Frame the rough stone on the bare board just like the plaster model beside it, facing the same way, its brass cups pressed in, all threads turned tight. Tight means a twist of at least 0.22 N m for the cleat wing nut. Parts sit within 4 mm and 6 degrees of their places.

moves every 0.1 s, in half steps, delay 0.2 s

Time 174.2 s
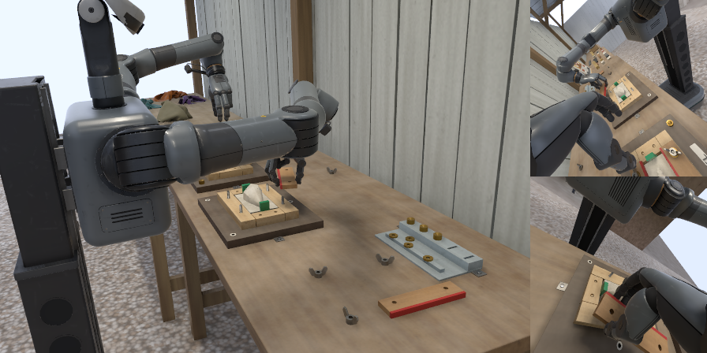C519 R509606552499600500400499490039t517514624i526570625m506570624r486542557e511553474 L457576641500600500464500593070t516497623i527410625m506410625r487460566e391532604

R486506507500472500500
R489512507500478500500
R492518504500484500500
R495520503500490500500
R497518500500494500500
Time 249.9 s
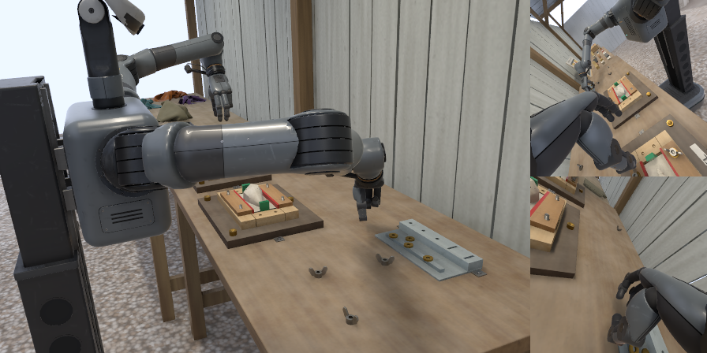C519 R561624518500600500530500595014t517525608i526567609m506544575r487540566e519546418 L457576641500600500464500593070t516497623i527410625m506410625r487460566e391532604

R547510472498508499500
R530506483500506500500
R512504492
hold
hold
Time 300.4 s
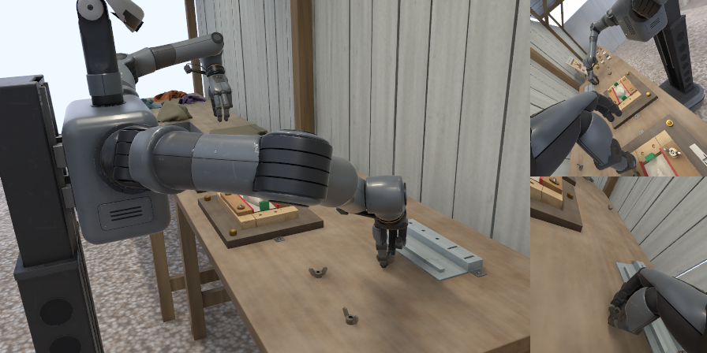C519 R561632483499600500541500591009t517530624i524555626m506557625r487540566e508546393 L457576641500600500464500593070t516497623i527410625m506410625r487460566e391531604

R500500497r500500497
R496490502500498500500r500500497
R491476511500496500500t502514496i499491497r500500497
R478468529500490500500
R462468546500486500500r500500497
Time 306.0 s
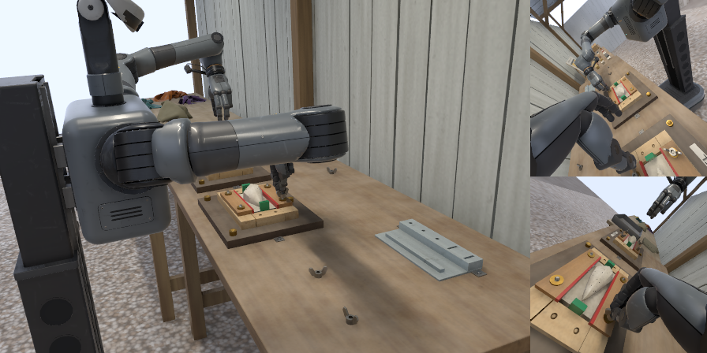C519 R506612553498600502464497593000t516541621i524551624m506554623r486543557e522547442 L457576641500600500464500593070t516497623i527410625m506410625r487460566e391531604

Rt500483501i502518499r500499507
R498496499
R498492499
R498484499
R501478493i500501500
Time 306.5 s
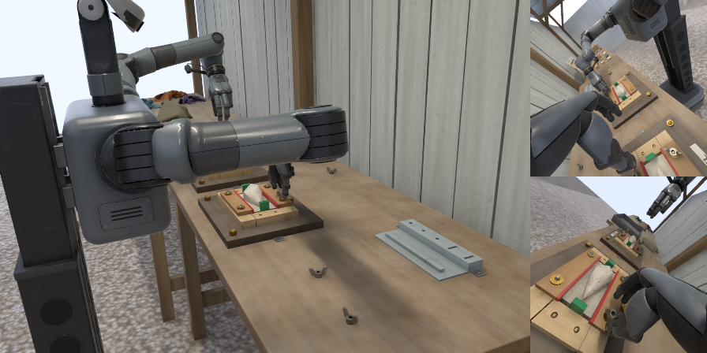C519 R506612552498600502465497594043t517517624i526576625m506577625r487541567e522547442 L457576641500600500464500593070t516497623i527410625m506410625r487460566e391531604

R504474483500502500500
R508478462500504500500e499478463
R513488441500506500500
R516498422498506499500
R519508409498508499500
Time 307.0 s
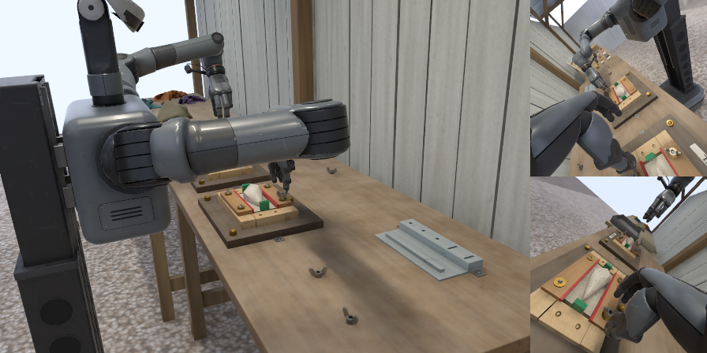C519 R507606547499600502467497594045t517516624i526577624m506577625r487541567e521543433 L457576641500600500464500593070t516497623i527410625m506410625r487460566e391531604

R521516403497510500500
R520522404499508502500e476492413
R520524404497508500500
R520524404497508500500
R521524406498508499500
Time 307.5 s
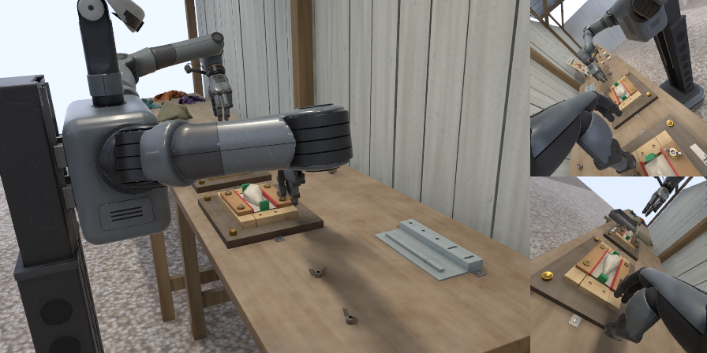C519 R512610521499600502474498597045t517516624i526577624m506577625r487541567e516541408 L457576641500600500464500593070t516497623i527410625m506410625r487460566e391531604

R521524406498510499500
R520524404497510500500
R520526404497508500500
R520526407497508500500
R519526412499508502500
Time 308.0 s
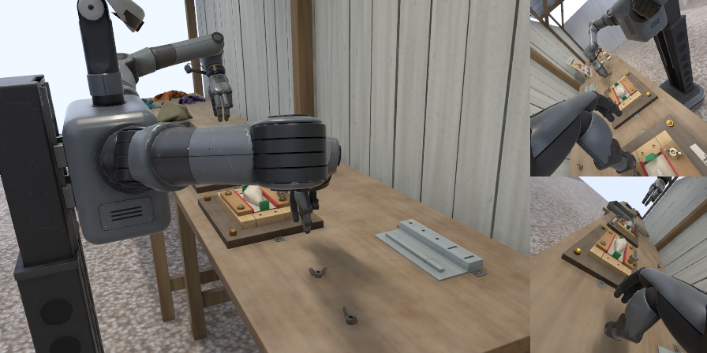C519 R518616495500600501483499599045t517516624i526577624m506577625r487541567e502540387 L457576641500600500464500593070t516497623i527410625m506410625r487460566e391531604

R517524426499506502500
R513520443497504500500
R508514462497504500500
R503508481
R502502494
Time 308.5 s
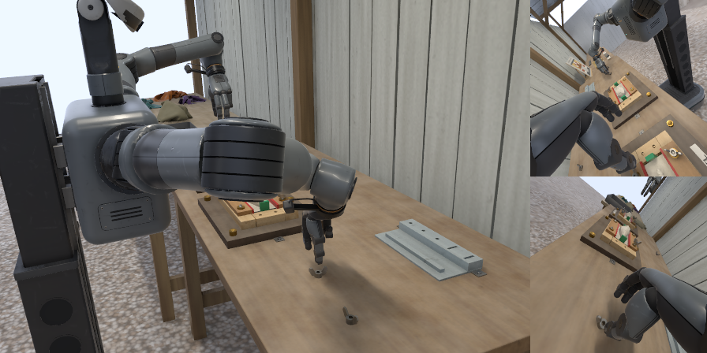C519 R522623474499600500489500599045t517516624i526577624m506577625r487541567e492538378 L457576641500600500464500593070t516497623i527410625m506410625r487460566e391531604

hold
hold
R500500500
hold
Rt500505500i500495500m500495500
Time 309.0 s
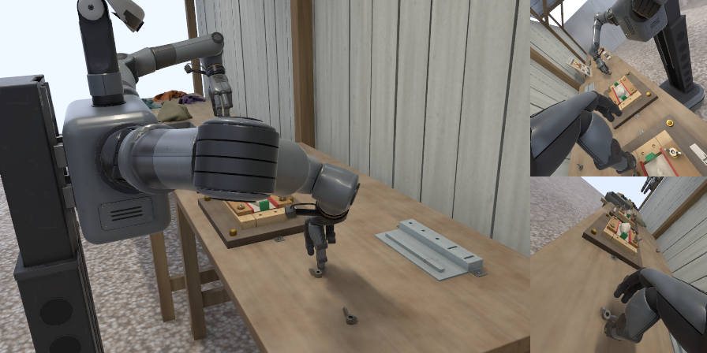C519 R522623473499600499490500599045t517516624i526577624m506577625r487541567e491538378 L457576641500600500464500593070t516497623i527410625m506410625r487460566e391531604

R500504500
R499510502t500505500i500496500m500495500
R499518502t500505500i500496500m500495500
R499526502503502500500t500504500i500496500m500495500e509502508
R497530500t500504500i500496500m500495500e509504508
R499528502t500505500i500496500m500495500
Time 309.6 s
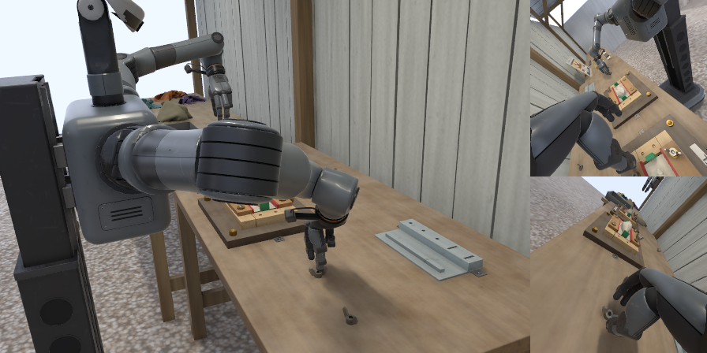C519 R522627473499600500490500600030t517523624i526570624m506569625r487541567e493539379 L457576641500600500464500593070t516497623i527410625m506410625r487460566e391531604

R500524500t500505500i500496500m500495500
R498516499t500505500i500496500m500495500
R500508500t500505500i500496500m500495500
R500506500t500505500i500496500m500495500
Rt500506499i500496500m500495500
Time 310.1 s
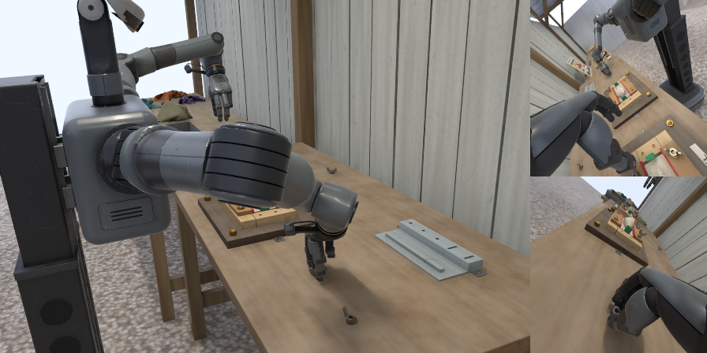C519 R522632473500600500490500600018t517528624i525564624m506561625r487541567e494540379 L457576641500600500464500593070t516497623i527410625m506410625r487460566e391531604

Rt500507499i500495500m500495500
Rt500508499i500495500m500495500
Rt500502499i500495500m500500499
Rt500502499i500495500m500501499
R500506500t500508498i500498499m500496498r500500499
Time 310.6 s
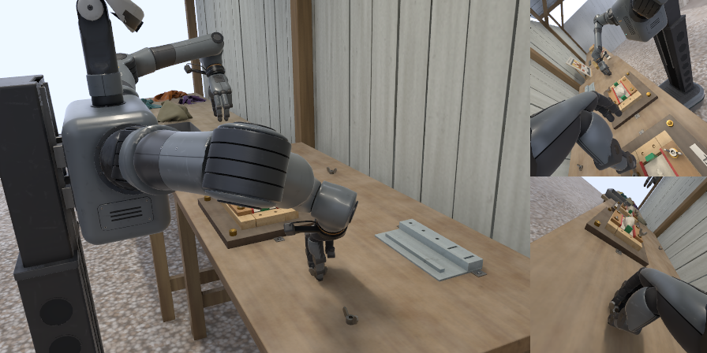C519 R522632473500600500491500600011t517530624i524558625m506557625r487541567e494540379 L457576641500600500464500593070t516497623i527410625m506410625r487460566e391531604

R500502500t501514497i500497498m500493498r500500497
R497494503500498500500t502518495i500496497m500492497
R494482511500496500500i500495498m500493497r500500497
R485470524500490500500i499493498m500492497r500500497
R470466543500480500500t501514496r500500497
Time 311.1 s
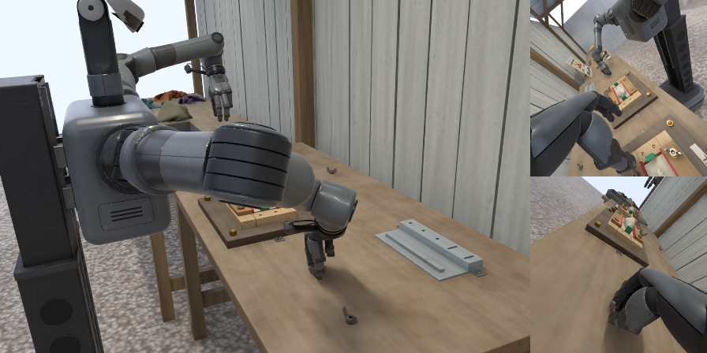C519 R522630474499600500489500599008t517532624i525558624m506556625r487541564e494540380 L457576641500600500464500593070t516497623i527410625m506410625r487460566e391531604

R458466564500472500500r500500497
R450470576500466500500
R448474581500464500500r500501497
R445472585502464501500e556508565
R444472583502462501500e555506577
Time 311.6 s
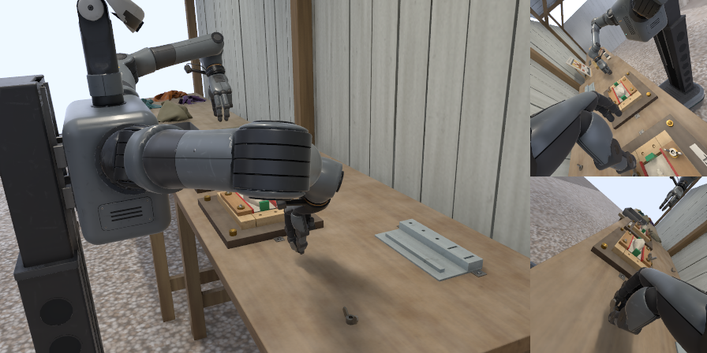C519 R510622492500600500463500593007t517533624i524558625m506555625r487541559e505542389 L457576641500600500464500593070t516497623i527410625m506410625r487460566e391531604

R444472583500462500500t500514496m500493496r500501498
R445474582500464500500
R444474583500462500500
R445476585500462500500e534508603
R444476583502464501500e524506609
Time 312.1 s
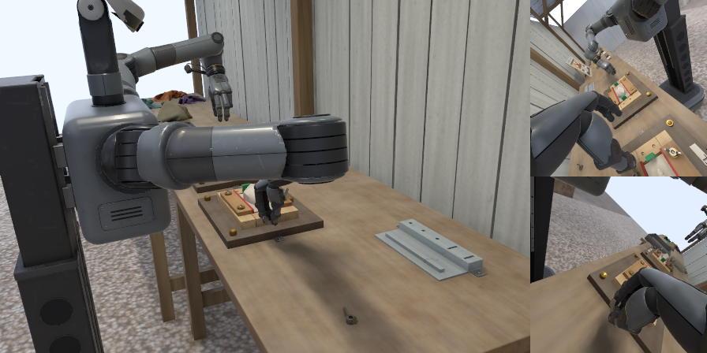C519 R495615515499600499432500573007t517533624i524558625m506555625r486543556e518545413 L457576641500600500464500593070t516497623i527410625m506410625r487460566e391531604

R445480582502464501500e515510604
R448488579501466498500e506512609
R454498568501470498500
R466506550500478500500
R479508532502486501500
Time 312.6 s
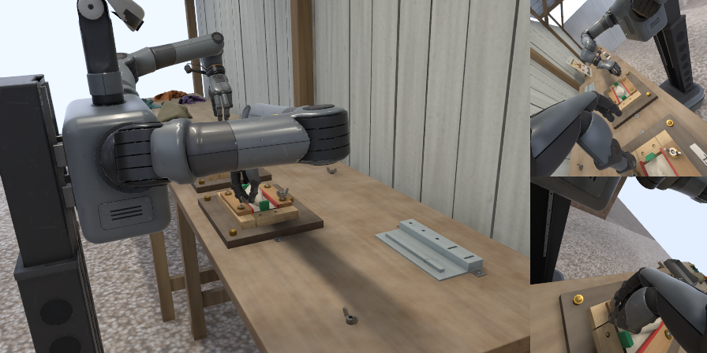C519 R480611537500600499412500547007t517533624i524558625m506555624r486543556e521548443 L457576641500600500464500593070t516497623i527410625m506410625r487460566e391531604

R490508512
R496504502500498500500t499511497i500493498m500494497
R501502498t499509498i500494498
hold
Rt500510497i500495498m500495498
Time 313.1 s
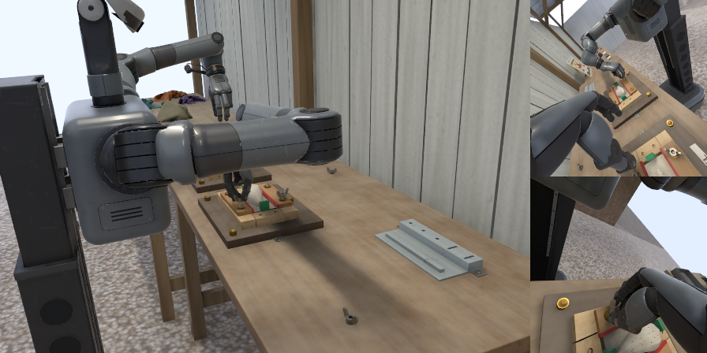C519 R477612541500600499409500541008t517532624i524558625m506555624r486543556e521550450 L457576641500600500464500593070t516497623i527410625m506410625r487460566e391531604

Rt500511497
hold
R500500500
R499502502
R497506503
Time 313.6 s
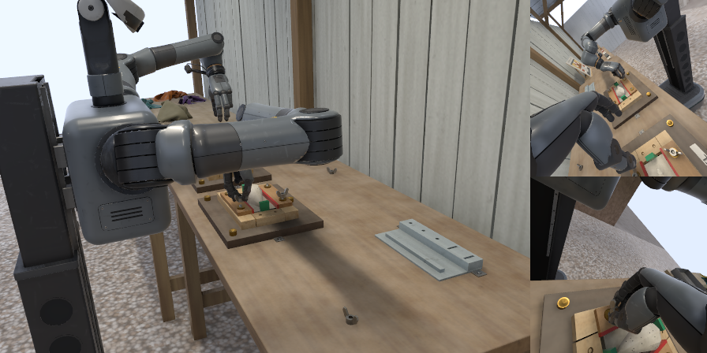C519 R478612541500600499409500541008t517532624i524558625m506555625r486543556e521550449 L457576641500600500464500593070t516497623i527410625m506410625r487460566e391531604

R499508502
R500510500
R500510500503500500500
R498510499
R498508499500500500500
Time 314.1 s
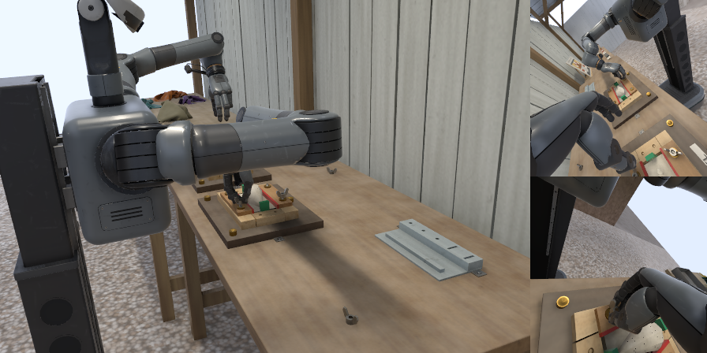C519 R477615541500600500409500541008t517532624i524558625m506555625r486543556e521551450 L457576641500600500464500593070t516497623i527410625m506410625r487460566e391531604

R499504502
R499504502
Rt500513496i500494498m500494497
Rt501514496
Rt501515496
hold
Rt500507498i500497499m500497499
Rt500500499i500499500m500499500
R500502500t500499500i500501500m500501500
R500502500t500499500i500502500m500502500
R500500500t500499500i500503500m500503500
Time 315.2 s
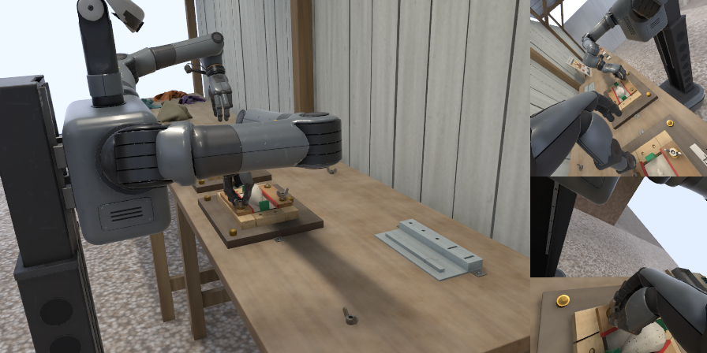C519 R477616541500600500409500541010t517530624i524558625m506554624r486543556e521552450 L457576641500600500464500593070t516497623i527410625m506410625r487460566e391531604

R500498500t500498500i500503500m500503500
R500490500t500493499i501508500m500511500r500499504
R498482499t500489499i501513500m500516500r500499505
R501474496t500488499i501515500m500517500r500499505
R504468493500498500500t500493500i501510500r500499505e501480496
R511470481500494500500r500499505
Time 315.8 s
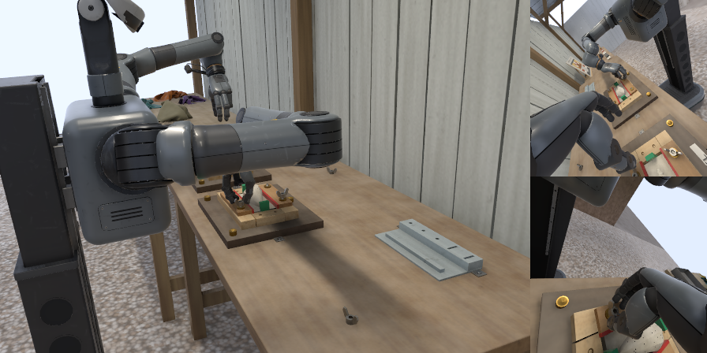C519 R477613541499600500409500541032t516521623i526570625m506569624r487542560e521551449 L457576641500600500464500593070t516497623i527410625m506410625r487460566e391531604

R519474461500490500500
R529484441500486500500
R540498424500482500500m500501500r500500501e504498439
R545506415500480500500
R546510411498478499500
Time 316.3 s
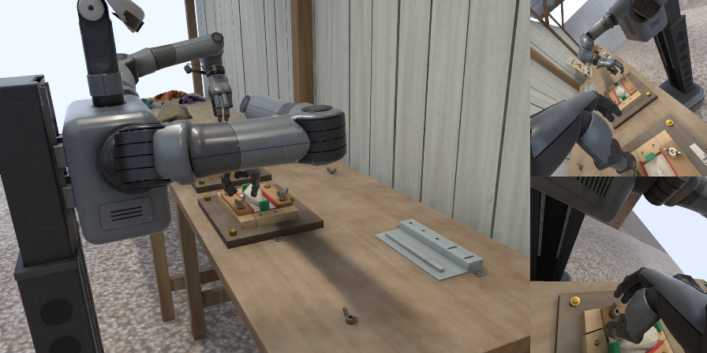C519 R482607531500600500406500533044t516516623i526577625m506577624r487540566e522548438 L457576641500600500464500593070t516497623i527410625m506410625r487460566e391531604

R546512411497478500500
R546512411497478500500e491498435
R546512411497478500500e487490434
R547514409498478499500
R547516409498478499500
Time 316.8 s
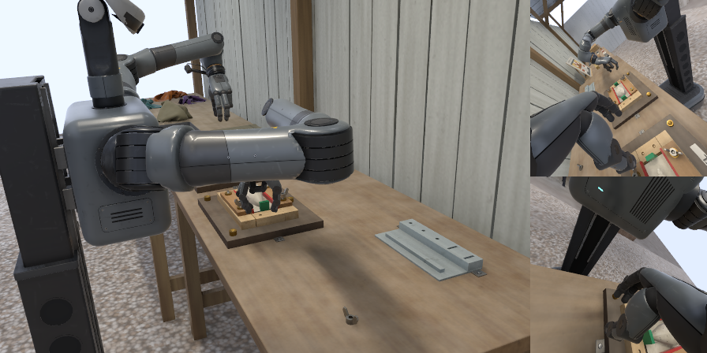C519 R495609507500600500401500513045t516516623i526577625m506578624r487540566e520548419 L457576641500600500464500593070t516497623i527410625m506410625r487460566e391531604

R547514409497478500500
R547514409497478500500e478492448
R546514411500478500500e477490452
R546514411500478500500e474488453
R547514409497478500500
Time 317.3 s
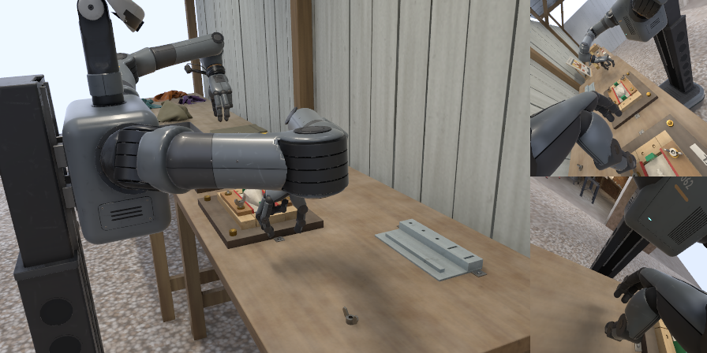C519 R508613482500600501400500493045t516516623i526577625m506578624r487540566e514547402 L457576641500600500464500593070t516497623i527410625m506410625r487460566e391531604

R549514410497478500500
R547514412498478499500
R547516409498478499500
R547518409498478499500
R546520413498478499500
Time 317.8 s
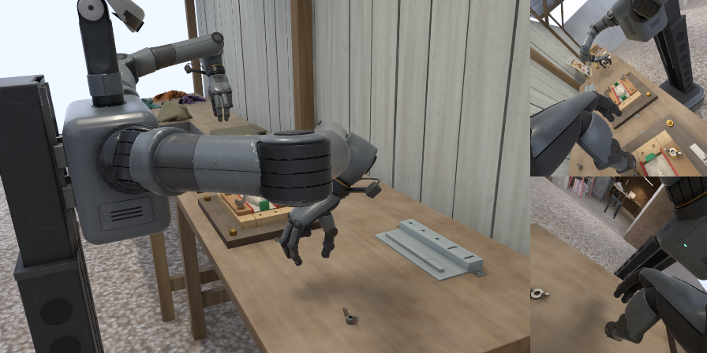C519 R520617457499600501404500472045t516516623i526577625m506578624r487540566e507546391 L457576641500600500464500593070t516497623i527410625m506410625r487460566e391531604

R544520419498480499500e481492479
R537518427498482499500
R529514443498486499500
R518510466498492499500
R510504482498496499500
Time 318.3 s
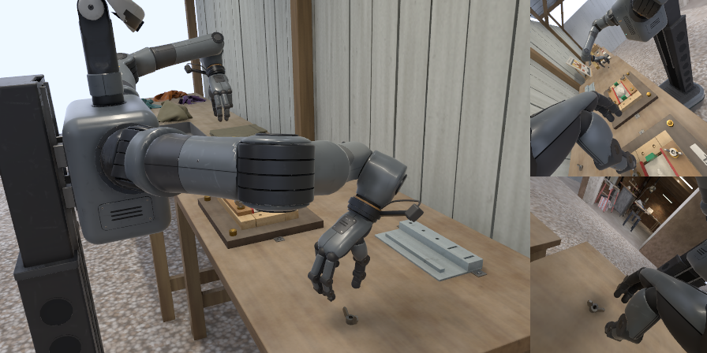C519 R532622435499600501411500455045t516516623i526577625m506578624r487540566e501545385 L457576641500600500464500593070t516497623i527410625m506410625r487460566e391531604

R504502493
hold
hold
hold
R499502502t500505500i500495500m500496500
R499506502
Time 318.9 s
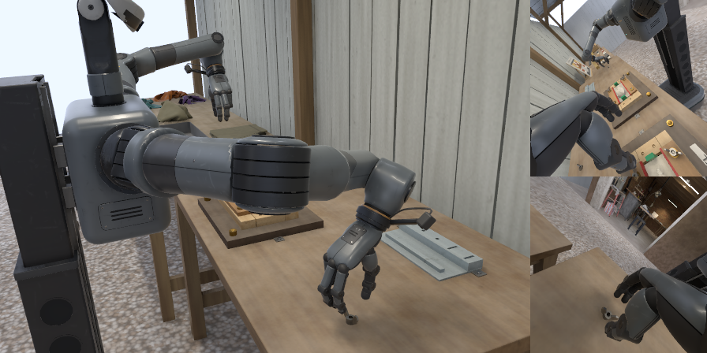C519 R533623432500600500412500452045t516516623i526577625m506578624r487540566e501545385 L457576641500600500464500593070t516497623i527410625m506410625r487460566e391531604

R497516500500498500500t500505500i500495500m500496500
R496524499t500504500i500495500m500496500
R497530497500498503500t500504500i500496500m500496500
R498530499t500504500i500495500m500496500
R500528500500498500500t500504500i500496500m500496500
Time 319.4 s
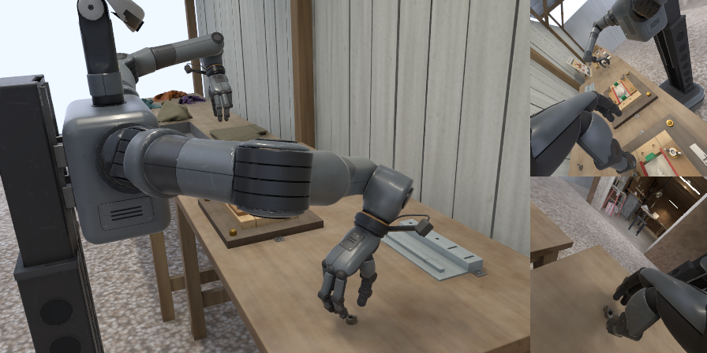C519 R533628431499600500413499451031t516523624i526569625m506571624r487540566e502547385 L457576641500600500464500593070t516497623i527410625m506410625r487460566e391531604

R500520500t500504500i500495500m500496500
R500512500t500504500i500495500m500496500
Rt500504500i500495500m500496500
Rt500504500i500495500m500496500
Rt500505500i500495500m500496500
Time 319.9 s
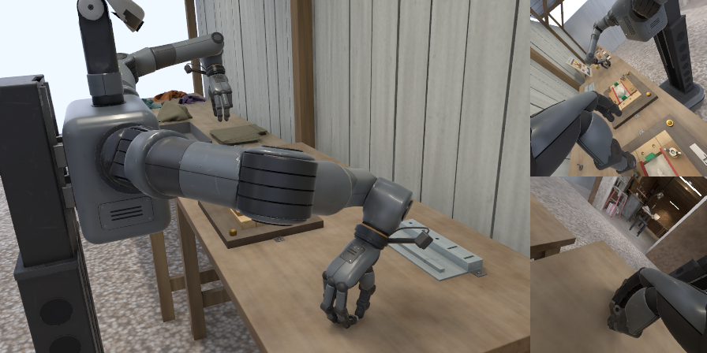C519 R533632432499600500413499450019t517527624i525562625m506565624r487540566e503549386 L457576641500600500464500593070t516497623i527410625m506410625r487460566e391531604

Rt500506500i500495500m500496501
Rt500507500i500495500m500496501
Rt500508499i499494500m500495500
Rt500504499i500500499m500494500
R498504499i500501499m500494499
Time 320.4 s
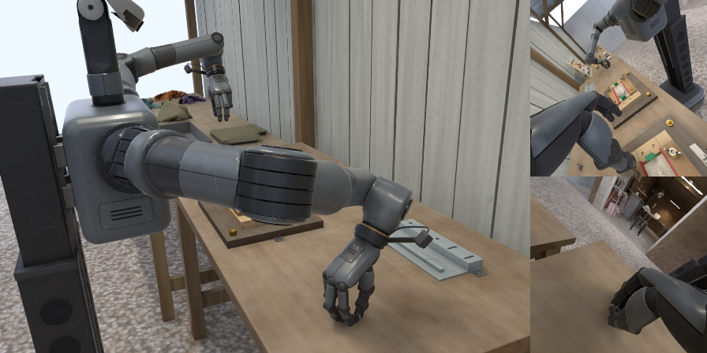C519 R533632432500600500413500450010t516530625i524556625m506558625r487540566e502549386 L457576641500600500464500593070t516497623i527410625m506410625r487460566e391531604

R497500500t501510498i500495499m500498499
R495490506499502502500t501516496i499492498m500497497r500500497
R490478515500504500500t502517495i499492498m500496497
R482470537500510500500t502513496r500500497
R473468558500516500500r500500497
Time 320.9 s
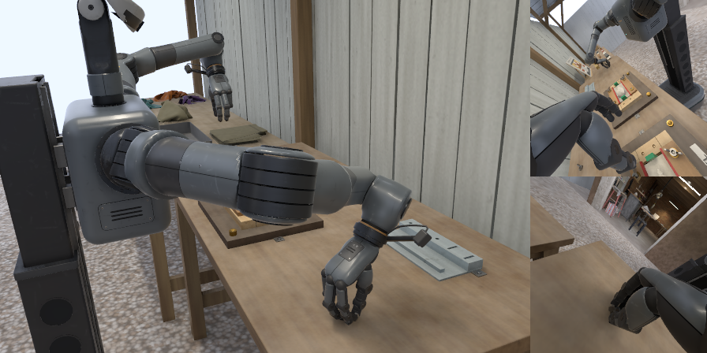C519 R532630433499600500413499452007t516532624i524555625m506558625r487540564e502548386 L457576641500600500464500593070t516497623i527410625m506410625r487460566e391531604

R464474574500518500500m500494497r500500497e519494524
R458478588502522501500t502513496i499492497r500500497
R454478592502524501500t502514496i499491497r500500497
R453478594500524500500t502515496m500493497
R456480591500522500500r500501498
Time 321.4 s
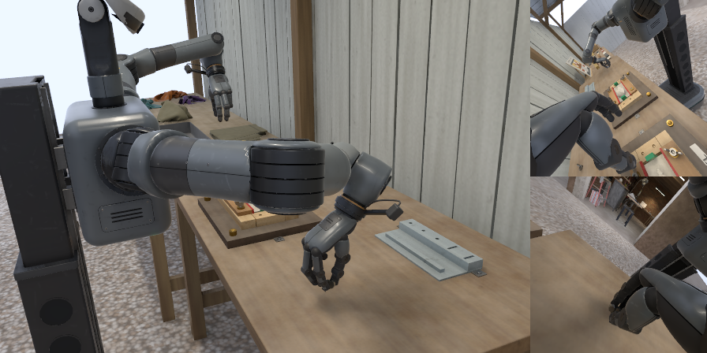C519 R522623454499600500405499469007t516533624i524555625m506558625r487541560e507548392 L457576641500600500464500593070t516497623i527410625m506410625r487460566e391531604

R454480592502522501500t503516495i499491496r500501498
R456480593502524501500e525506542
R454480592502524501500e526500547
R456480593503524500500r500501499
R454480592503524500500
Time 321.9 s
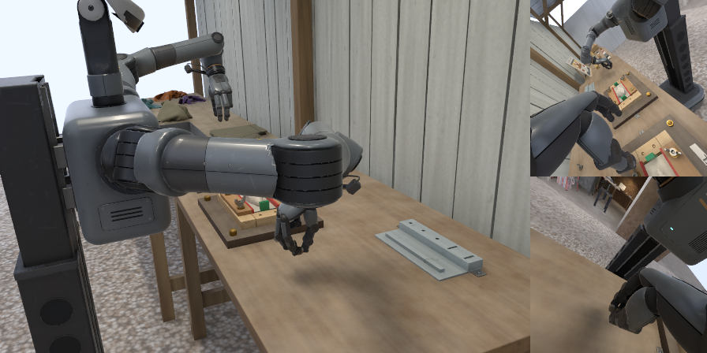C519 R510617480499600499401499490007t516533624i524555625m506557625r487541557e515549404 L457576641500600500464500593070t516497623i527410625m506410625r487460566e391530604

R454480592503524500500
R454480592502524501500e521502559
R457480592502524501500e517498561
R457480592503524500500e516498565
R456480593503524500500e512496567
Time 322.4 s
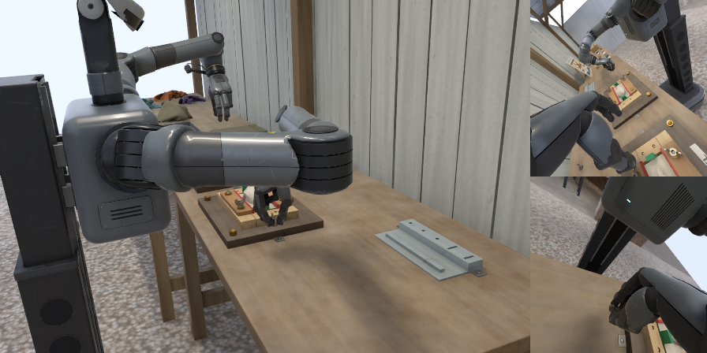C519 R497611505499600499401499512007t516533624i524555625m506557625r486542556e520550419 L457576641500600500464500593070t516497623i527410625m506410625r487460566e391530604

R456478593503524500500e507494566
R456480593501524498500e504492571
R454484592500524500500e500490575
R455488595502524501500
R456492596503524500500
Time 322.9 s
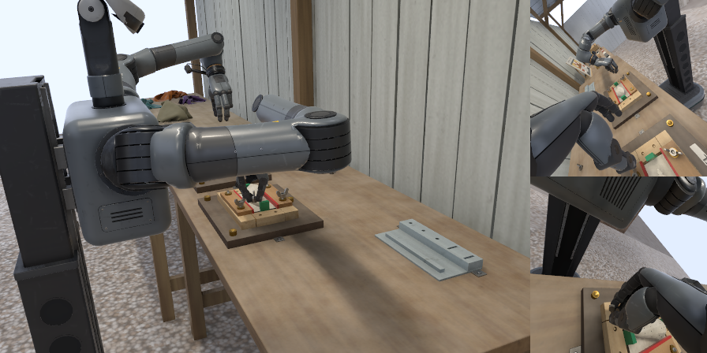C519 R485606530499600499406500534007t516533624i524555625m506557625r486542556e522548439 L457576641500600500464500593070t516497623i527410625m506410625r487460566e391532604

R458498595503524500500
R456500593503524500500e481490576
R457502592503524500500e476482576
R460506589503522500500
R465514573501518498500
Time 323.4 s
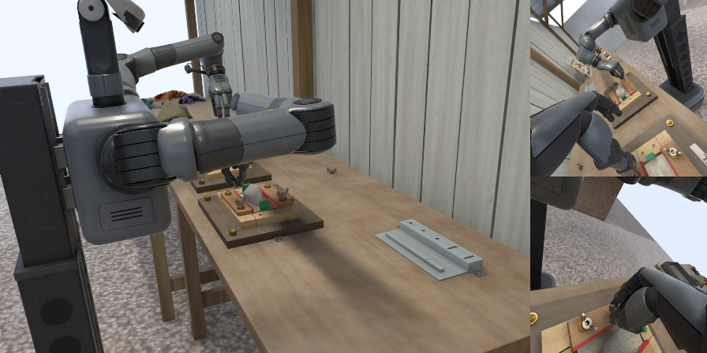C519 R472605556499600499416500554007t516533624i524555625m506557625r486542556e517546461 L457576641500600500464500593070t516497623i527410625m506410625r487460566e391531604

R475522555501514498500
R489526532503508500500i499490496
R498528512503504500500
R500520503
R500510500
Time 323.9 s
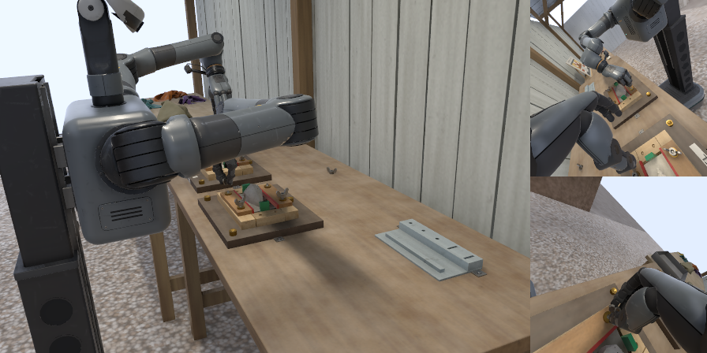C519 R466611569499600499422500563007t516533624i524555625m506557625r486542556e512548472 L457576641500600500464500593070t516497623i527410625m506410625r487460566e391531604

R500504500501500498500
hold
hold
Rt504515495
hold
